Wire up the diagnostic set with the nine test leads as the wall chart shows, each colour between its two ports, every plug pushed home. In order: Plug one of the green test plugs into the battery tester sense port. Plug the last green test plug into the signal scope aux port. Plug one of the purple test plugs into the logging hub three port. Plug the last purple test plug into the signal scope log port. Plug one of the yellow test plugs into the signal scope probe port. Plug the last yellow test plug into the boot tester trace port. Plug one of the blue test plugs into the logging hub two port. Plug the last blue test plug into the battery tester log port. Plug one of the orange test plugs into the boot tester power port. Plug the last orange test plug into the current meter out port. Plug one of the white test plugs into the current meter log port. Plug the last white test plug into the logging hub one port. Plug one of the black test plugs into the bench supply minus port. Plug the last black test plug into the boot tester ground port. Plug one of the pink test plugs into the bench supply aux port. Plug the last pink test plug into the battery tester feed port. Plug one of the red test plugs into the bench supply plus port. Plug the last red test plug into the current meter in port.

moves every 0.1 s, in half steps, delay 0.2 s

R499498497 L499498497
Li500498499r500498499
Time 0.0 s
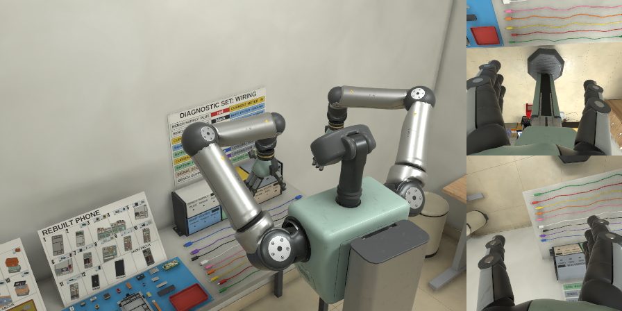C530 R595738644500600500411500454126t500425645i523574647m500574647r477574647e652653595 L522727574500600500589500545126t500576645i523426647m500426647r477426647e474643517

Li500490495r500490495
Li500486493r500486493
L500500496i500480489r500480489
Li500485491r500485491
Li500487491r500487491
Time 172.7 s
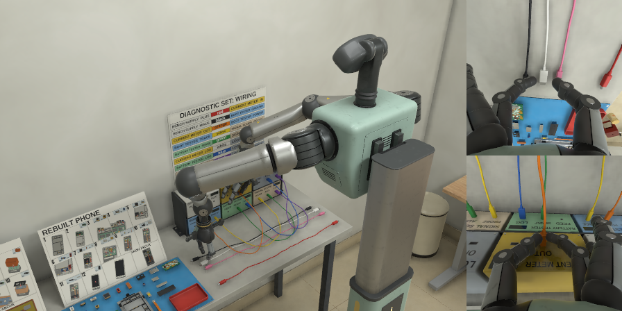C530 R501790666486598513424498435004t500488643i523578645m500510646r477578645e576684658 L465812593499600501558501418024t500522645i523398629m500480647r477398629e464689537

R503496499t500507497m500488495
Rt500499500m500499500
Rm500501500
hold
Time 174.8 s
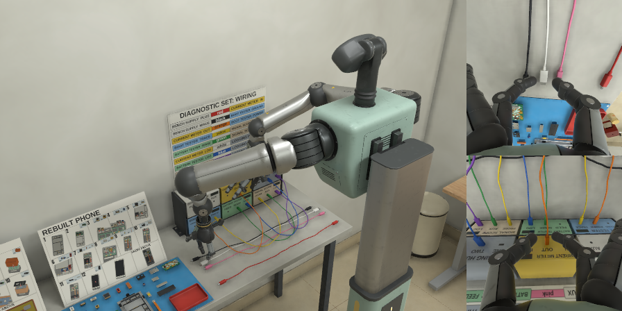C530 R512778655486598514420497441022t500479645i523602629m500520647r477602629e583675668 L465812593499600501558501418024t500522645i523398629m500480647r477398629e464689537

R560520512494538501500
R559516513496536499500
R559512513496536499500
R558508511494536501500
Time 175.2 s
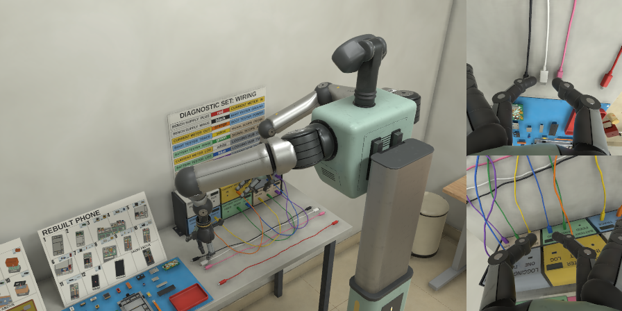C530 R525782657490599514406495466023t500479645i523602629m500520647r477602629e591678675 L465812593499600501558501418024t500522645i523398629m500480647r477398629e464689537

R558506511494536501500
R557506512494538501500
R554504513494536501500
R556504514496536499500e535496519
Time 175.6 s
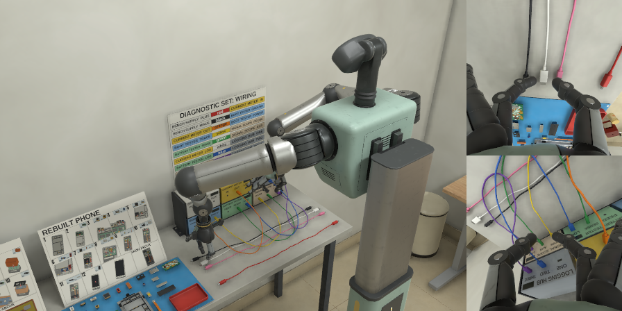C530 R539784660493599512400494497023t500479645i523602629m500520647r477602629e603683682 L465812593499600501558501419024t500522645i523398629m500480647r477398629e464689537

R557504512496536499500e531482519
R557504512494536501500e536490518
R557504512494536501500e544500518
R557504512494536501500
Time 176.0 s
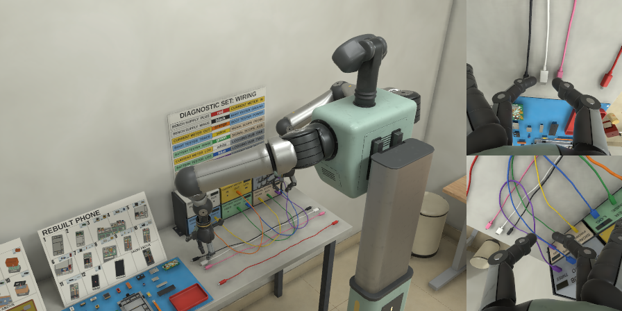C530 R551785663496599510403494525023t500479645i523602629m500520647r477602629e612681687 L465812593499600501558501419024t500522645i523398629m500480647r477398629e464689537

R556504514494536501500
R556508514496538499500
R559514513496536499500
R561524513494536501500
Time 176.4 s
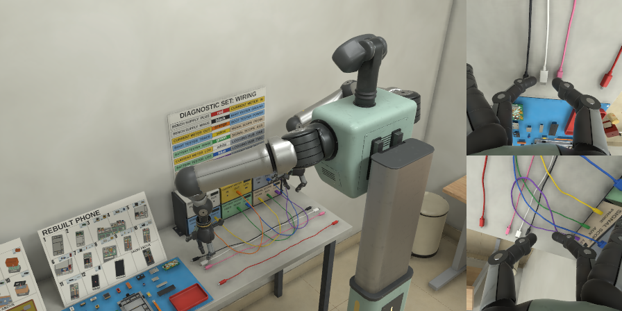C530 R561786666498600507412495548023t500479645i523602629m500520647r477602629e621682689 L465812593499600501558501418024t500522645i523398629m500480647r477398629e464689537

R563536514494536501500
R561556513494534501500
R559570513497530501500
R555574511497526501500
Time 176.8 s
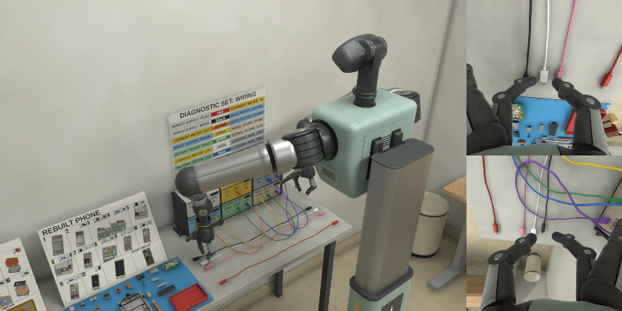C530 R574793669499600503429497570023t500479645i523602629m500520647r477602629e634687691 L465812593499600501558501419024t500522645i523398629m500480647r477398629e464689537

R547568510497520501500
R538556509499516502500
R525542505499512502500
R515522503499506502500
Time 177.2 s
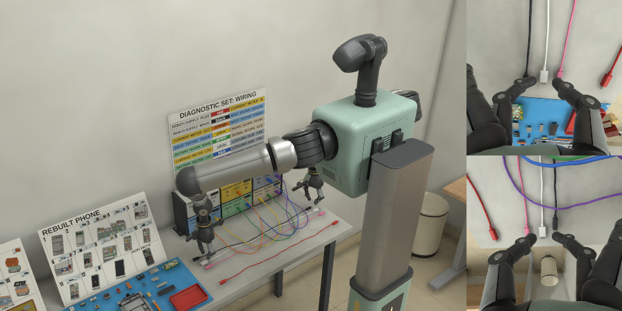C530 R586810672500600501444499583023t500479645i523602629m500520647r477602629e645697689 L465812593499600501558501419024t500522645i523398629m500480647r477398629e464689537

hold
hold
hold
hold
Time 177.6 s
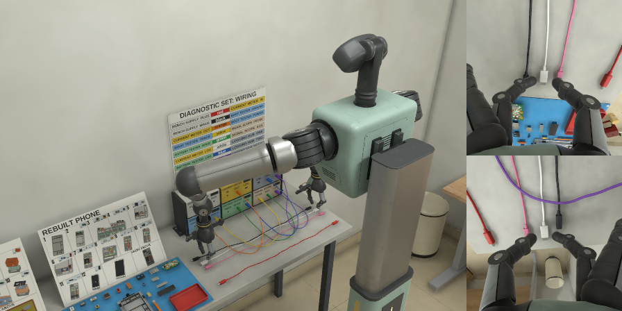C530 R588813672499600501447499585023t500479645i523602629m500520647r477602629e647698688 L465812593499600501558501419024t500522645i523398629m500480647r477398629e464689537

hold
R502510497t500501500m500497499 L502510501t500499500m500502500
R502520497500498500500t500505498i500498501m500491497r500498502 L502520501t500496499i500502502m500507498r500502502
R504524498t500501500i500500499m500498499r500501500 L502522501500502500500t500499500i500500501m500501500r500499500
R502522501500498500500t500505499i500498501m500493498r500498502 L502520501t500497500m500504499r500500501
